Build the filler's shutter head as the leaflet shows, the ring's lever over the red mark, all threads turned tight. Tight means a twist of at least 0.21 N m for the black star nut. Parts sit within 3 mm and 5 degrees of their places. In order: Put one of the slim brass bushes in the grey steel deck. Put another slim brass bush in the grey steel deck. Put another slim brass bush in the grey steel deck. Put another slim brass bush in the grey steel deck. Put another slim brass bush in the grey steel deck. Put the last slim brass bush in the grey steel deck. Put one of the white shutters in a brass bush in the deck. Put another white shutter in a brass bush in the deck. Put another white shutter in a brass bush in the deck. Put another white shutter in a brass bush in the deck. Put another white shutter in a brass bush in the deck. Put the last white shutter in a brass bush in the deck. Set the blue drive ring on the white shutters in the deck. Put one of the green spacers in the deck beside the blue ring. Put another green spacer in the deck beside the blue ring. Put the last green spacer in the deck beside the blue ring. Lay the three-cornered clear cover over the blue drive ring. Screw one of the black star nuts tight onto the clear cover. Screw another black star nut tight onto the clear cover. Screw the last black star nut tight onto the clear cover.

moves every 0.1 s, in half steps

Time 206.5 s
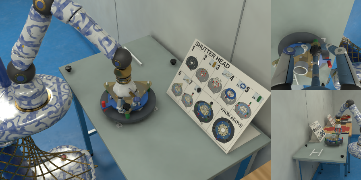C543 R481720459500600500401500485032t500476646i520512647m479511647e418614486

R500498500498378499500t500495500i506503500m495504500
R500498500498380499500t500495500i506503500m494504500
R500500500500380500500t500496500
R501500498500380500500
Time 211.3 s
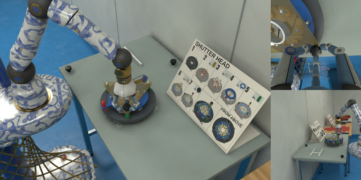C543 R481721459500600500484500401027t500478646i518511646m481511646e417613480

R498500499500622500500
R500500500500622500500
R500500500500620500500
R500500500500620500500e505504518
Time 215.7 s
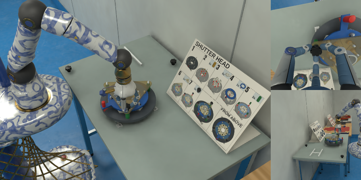C543 R481721459500600500525500597026t500480646i519510646m482511646e413613464

R499498502500616500500i469484479
R500498500502616501500
R500498500502618501500
R500498500500616500500
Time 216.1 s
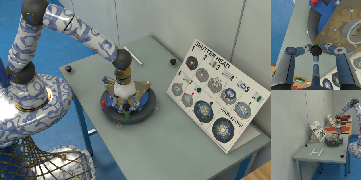C543 R481721459500600500589500545026t500480646i519510646m482511646e414613469

R500498500500616500500
R502498501500616500500
R502498501500618500500e502500513
R500498500500616500500
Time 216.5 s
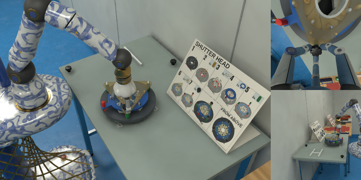C543 R481721459500600500592500462026t500480646i519510646m482510646e415613473

R500498500500612500500
R500498500500596500500
R501498498501578498500
R501498498501568498500
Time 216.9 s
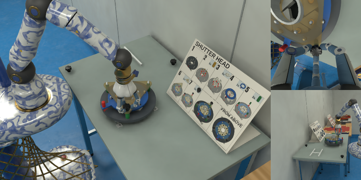C543 R481721459499600500551500414026t500480646i519510646m482511646e416613476

R503498499500566500500
R503498499500566500500i468486479m527482481
R503498499500566500500
R501498498500566500500
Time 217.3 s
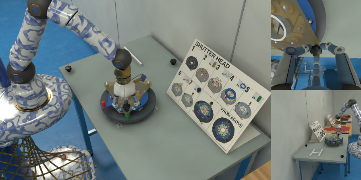C543 R481721459500600500498500400026t500480646i520508646m484513645e417613479

R501498498500568500500i466489479m525480481
R501498498500568500500
R501498498500562500500i464493479m522476481
R501498498498540499500
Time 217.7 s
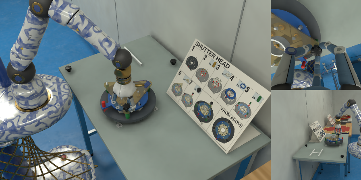C543 R481721459500600501457500410026t500480646i521506646m485515645e417613481

Rt501523487i464495479m521474481
R499498497500504500500
Rt501523487i463497479m520472481
R499498496500506500500
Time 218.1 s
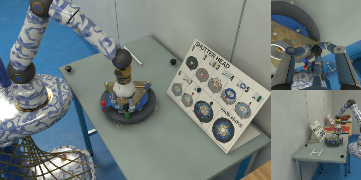C543 R481721459500600500447500415026t500480645i521505646m486516645e417613482

R499498496500528500500t501523488i462498479m519470481
R499498497500546500500
R499498497500536500500t501523487i462500479m519469480
hold
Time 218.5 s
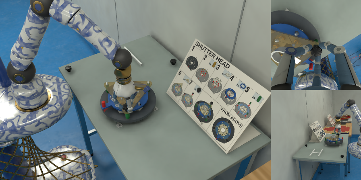C543 R481721459500600500431500428025t500480646i521505646m486515645e418613483

Rt501523487i461501479m518468480
Rt501523488i461502479m518467480
Rt501518491i468500484m516474485
R499496497t500506498i490498497m506492497
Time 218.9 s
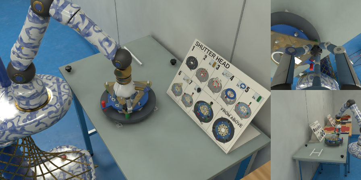C543 R481721459500600500430500429026t500480646i521505646m485515645e418613483

R499496497500500500500t500499500i501500500m500501500
Rt500499500i501501500m499500500
Rt500499499i501502499m499500499
Rt500499499i501502499m498500499
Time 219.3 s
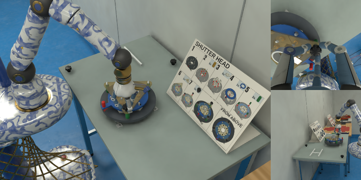C543 R481721459500600500430500429031t500476646i523506646m483517646e417613483

Rt500496499i504504500m495501500
Rt500495500i503506501m493500501
R500496500i502506501m494499501
R500482500t500498501i500505501m496498501
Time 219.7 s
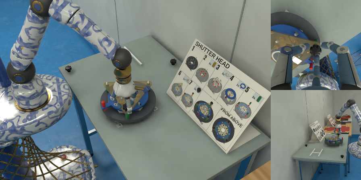C543 R481720459500600500430500429040t500472646i525511646m477517646e417613483

R497466503
R487446513
R477436526500496500500t500497500i503502500m497501500
R467454538499472502500m497501500
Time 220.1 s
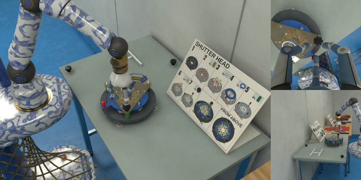C543 R477709463501600500433501426044t500470647i526515647m474516647e410609484

R460480546499446502500
R448498563500430500500
R429506582500422500500
R419512594500416500500
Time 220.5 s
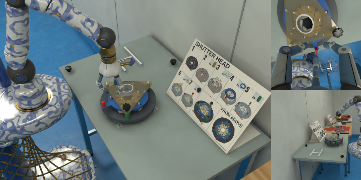C543 R465709478501600500479500402048t500468646i528516647m473516647e397605484

R418514597499414502500
R415512599499414502500
R415512599501414503500
R415512599501414503500
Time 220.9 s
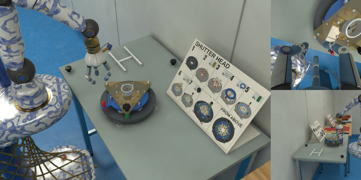C543 R449711496501600499534499406048t500468646i528516647m473516647e384602484

R415514599501416503500
R415514601502414501500
R413512600501414503500
R415512599501414503500
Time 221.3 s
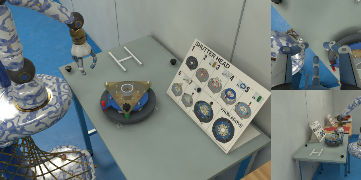C543 R429714519501600499587499451048t500468646i528516647m473516647e376601483

R415514601501414503500
R413514600501414503500
R415512601503414503500
R419512596503418503500
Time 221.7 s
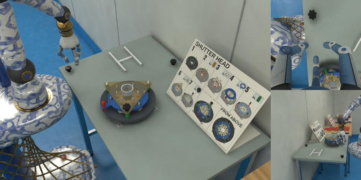C543 R411717539501600499599499512048t500468646i528516647m473516647e377602487

R425514587501424503500
R439516573501432503500
R452520556501440503500
R466536541503462503500
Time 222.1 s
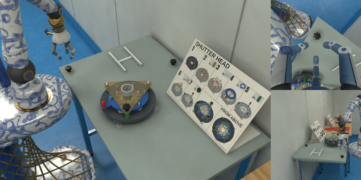C543 R400721553501600499582500557048t500468646i528516647m473516647e381603496

R476552530
R487546515
R494530504
R500514500
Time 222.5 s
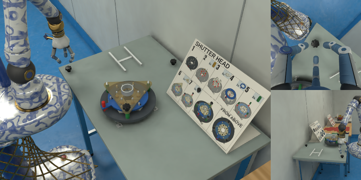C543 R397730556500600500581500558048t500468646i528516647m473516647e386605504

hold
hold
R500500500
hold
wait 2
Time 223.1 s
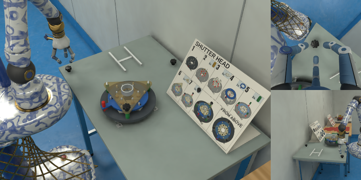C543 R397730556500600500581500558048t500468646i528516647m473516647e387606504

R503512497
R504526493
R504536493
R504540493
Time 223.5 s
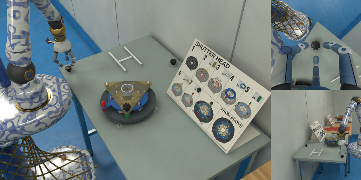C543 R398736555499600500581500558048t500468646i528516647m473516647e389607507

R504536495
R503532499t500503500i497499500m502498500
R500524500t500505500i495498500m504497500
R500518500m504497500
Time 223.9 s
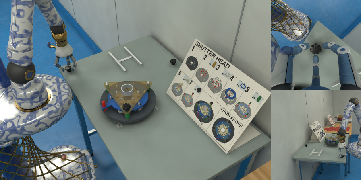C543 R398742555499600500581500558043t500471646i526515647m474515647e392610513

R501510498t500505500i496498500m505497500
Rt500505500i496497500m505497500
R500500500t500505500i496497500m505497500
Rt500505500i496497500m505497500
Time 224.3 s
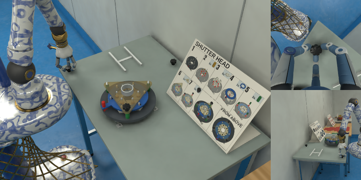C543 R398743555500600500581500558030t500477647i521512647m480511647e392610514

Rt500500501i499500500m502499500
Rt500504498i494497497m506497497
R500498500t500508496i489494495m511494495
R500482500t500511495i486492493m514492493
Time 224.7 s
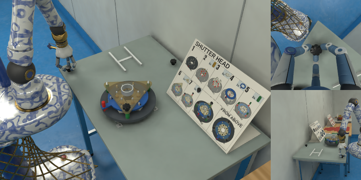C543 R398743555500600500581500558028t500478646i520511646m481511647e392610514

R501462498
R509434490
R521418481500496500500
R530430472498470499500
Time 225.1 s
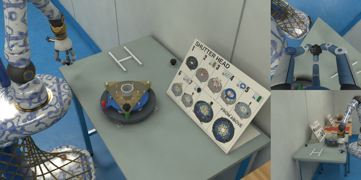C543 R401729552500600501579500561027t500479646i519511646m481511647e387605502

R540450462498440499500
R558462450498416499500
R574466434501404498500
R584468424499398497500
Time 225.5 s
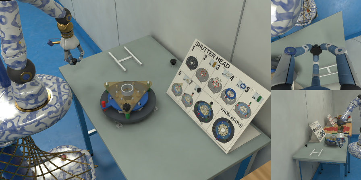C543 R414721540500600501529499596027t500479646i519511646m481511647e382602492

R587468419499396497500
R589468420499394497500
R589466420497394497500
R589466420497394497500
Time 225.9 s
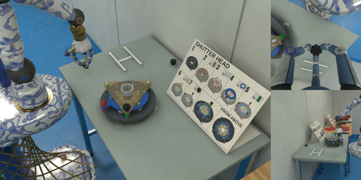C543 R432713523500600501454499589027t500479646i519511646m481511647e379602486

R587468421497396497500
R584470422497400497500
R578472427496404499500
R565480441496410499500
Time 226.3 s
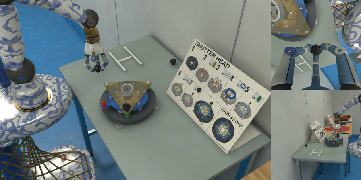C543 R449707508499600501407499536027t500479646i519511646m481510647e383602485

R548492455499420497500
R536516467499450497500
R530534474
R518538485
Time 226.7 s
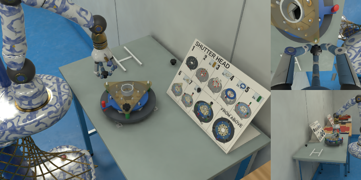C543 R456710502500600500400500506027t500479646i519511646m481510647e390603486

R506528494
R500514500
R500506500
hold
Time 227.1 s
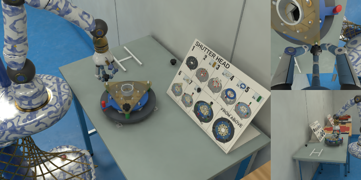C543 R457714501500600500400500507027t500479646i519511646m481510647e393604486

hold
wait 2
R500504500
R500508500503500499500
R500512500
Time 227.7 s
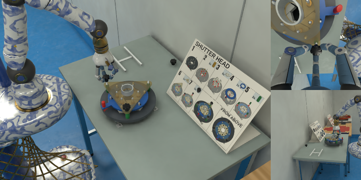C543 R457715501500600501400500507027t500479646i519511646m481510647e393604486

R499512497
R500512500
R500510500
R500508500
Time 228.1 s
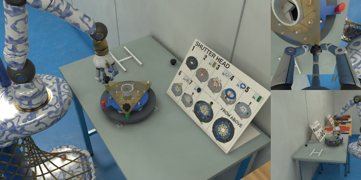C543 R457718501501600501400501507027t500479646i519511646m481510647e395604487

R500506500
R500506500
hold
R500502500
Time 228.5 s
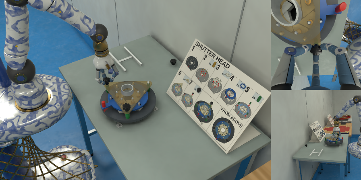C543 R457719501501600501400500507027t500479646i520511646m481510647e395604487

hold
hold
R500500500500548500500
R501500498500598500500
R501500498500620500500
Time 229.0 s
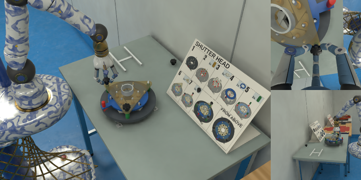C543 R457719501501600501404501530027t500479646i520510646m482511646e395604487

R501500498502622501500
R501500498502622501500i487494495m513491493
R499500497500622500500
R498500499500622500500
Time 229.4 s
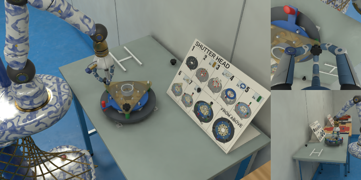C543 R457719501501600500473501596027t500479646i520511646m482511647e395604488

R498500499502622501500
R499500497502622501500
R498500499500622500500
R498500499500622500500
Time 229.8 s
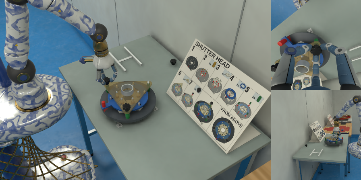C543 R456719501501600499549500587027t500479646i520511646m481511647e395604489

R498500499502622501500
R498500499502622501500
R498500499500622500500
R498500499500620500500
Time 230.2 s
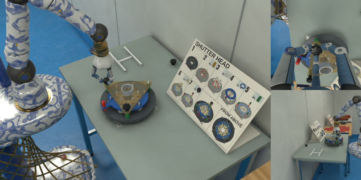C543 R456719501500600499599500517027t500479646i520511646m482511647e395604491

R498500499502622501500
R500500500502622501500
R500500500500622500500e499502516
R499500502500620500500
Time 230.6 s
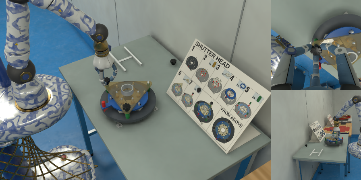C543 R456719501499600500575501434027t500479646i520511646m482511646e395605493

R499500502500622500500
R500500500502622501500
R500500500500622500500
R500500500500620500500
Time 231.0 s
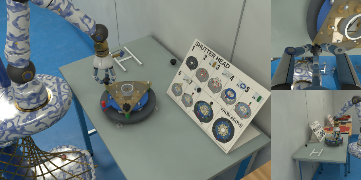C543 R456719501499600501484501401027t500479646i520511646m482511646e394605495

R500500500500620500500
R500500500502622501500
R500500500500614500500t500508497i490496496m510493495
R500500500500566500500t500503499i496499499m503498499
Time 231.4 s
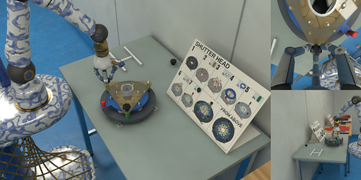C543 R456719501500600501414500449027t500478646i520511646m482510646e394605497

R500500500500508500500t500499500i501500500m500501500
R500500500500448500500t500499500i501501500m499501500
R500500500500406500500t500498500i502501500m499501500
R500500500501388498500t500498500i502501500m498501500
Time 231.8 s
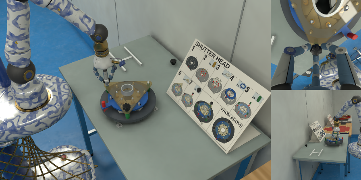C543 R456719501500600501424500435031t500477647i521512647m480511647e394605496

R500500500499384497500t500495500i505502500m495503500
R500498500499384497500t500494500i505503500m494504500
R501498498498384499500t500495500
R501500498500384500500
